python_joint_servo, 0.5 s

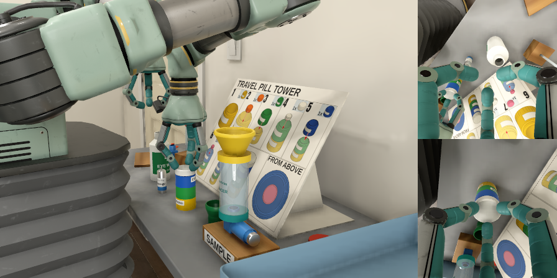R joints 109 12 -108 115 -103 83 -86, 385 1 103, 0 0 -100, 94 -35 0, 30, tips 0 -22 146, 20 12 146, -21 12 146. L joints 124 44 -112 120 -97 97 104, 405 199 199, 0 0 -100, 45 89 0, 28, tips 0 22 132, 19 -11 132, -19 -11 132. Torso joints 335. Base. Camera -51 -686 340, 57 79 -22, 81 -59 0
right.servo_j([1.901, 0.211, -1.882, 2.002, -1.790, 1.454, -1.496])
right.gripper.move(0.030)
right.move_thumb(0.000, -0.022, 0.146)
right.move_index(0.020, 0.012, 0.146)
right.move_middle(-0.021, 0.012, 0.146)
left.servo_j([2.169, 0.762, -1.952, 2.100, -1.695, 1.687, 1.814])
left.gripper.move(0.028)
left.move_thumb(0.000, 0.022, 0.132)
left.move_index(0.019, -0.011, 0.132)
left.move_middle(-0.019, -0.011, 0.132)
torso.move(0.335)
base.move(0.000, 0.000, 0.000)

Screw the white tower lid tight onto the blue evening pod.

right.servo_j([1.802, 0.226, -1.802, 2.001, -1.905, 1.576, -0.148])
right.move_thumb(0.000, -0.023, 0.146)
right.move_index(0.019, 0.011, 0.145)
right.move_middle(-0.020, 0.011, 0.147)
left.servo_j([2.169, 0.762, -1.953, 2.097, -1.695, 1.687, 1.811])
left.move_index(0.019, -0.011, 0.133)
